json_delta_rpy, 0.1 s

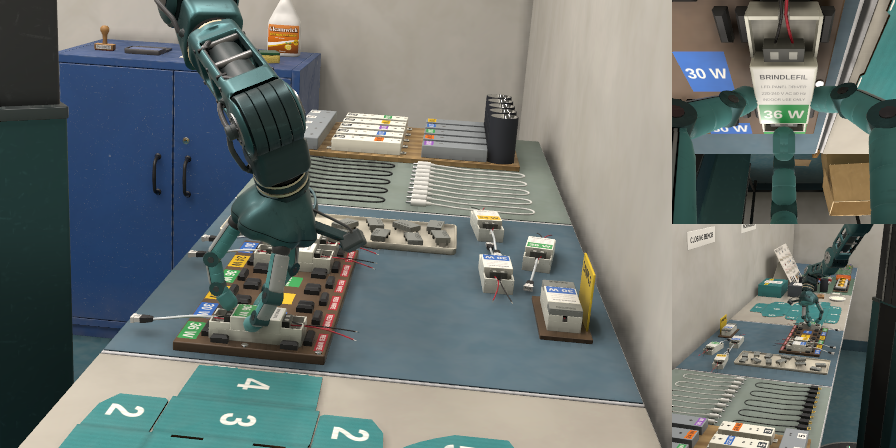R 54 -403 48, -22 17 -96, -90 -40 14, 35, tips 0 -30 152, 26 15 152, -15 9 148. Base. Camera -401 -1351 462, 49 82 -28, 86 -50 5

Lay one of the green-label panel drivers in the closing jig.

{"arm": {"position": {"x": -0.4, "y": -0.2, "z": -0.4}, "grip": 0.14, "thumb": {"thumb_x": 0.0, "thumb_y": -3.3, "thumb_z": 0.7}, "index": {"index_x": 3.5, "index_y": 2.5, "index_z": 1.5}}}
